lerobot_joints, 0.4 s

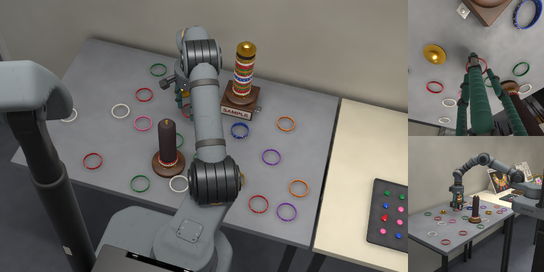R joints 7 -32 59 73 -15 56 14, 638 168 52, 0 0 -100, -8 -100 0, 58. Torso joints 783. Base. Camera -396 -156 1388, 57 15 -81, 29 -96 3
{"j1.pos": 7.5, "j2.pos": -31.6, "j3.pos": 59.1, "j4.pos": 73.1, "j5.pos": -14.7, "j6.pos": 55.5, "j7.pos": 13.7, "grip.pos": 45, "t1.pos": 783.0, "forward.pos": 0.0, "left.pos": 0.0, "turn_left.pos": 0.0}

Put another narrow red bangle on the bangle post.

{"j1.pos": 7.1, "j2.pos": -32.6, "j3.pos": 44.0, "j4.pos": 79.6, "j5.pos": -18.0, "j6.pos": 66.3, "j7.pos": 19.7, "grip.pos": 43, "t1.pos": 783.0, "forward.pos": 0.0, "left.pos": 0.0, "turn_left.pos": 0.0}
